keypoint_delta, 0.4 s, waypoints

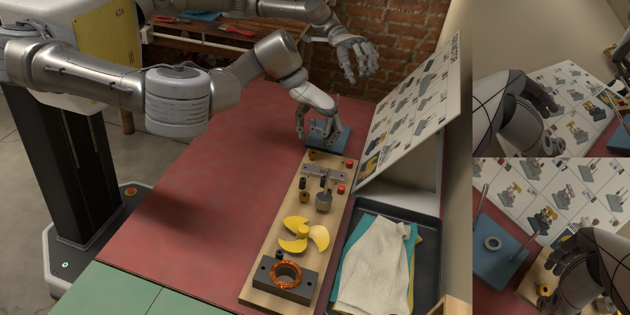R 194 602 826, -3 100 -8, 95 0 -32, 41, tips 14 22 134, 25 79 135, 7 79 135, -11 44 71. L 343 558 1054, 19 69 -70, -33 72 61, 39, tips 14 -23 134, 25 -79 136, 7 -79 135, -11 -80 132. Base. Camera 677, 0 63 78, 100 -1 0

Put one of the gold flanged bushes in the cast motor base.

R498505494506501498498501501t500505500i500498500m500498500r500500499 L501499499498502502498502502t500500500m500500500 B500501500
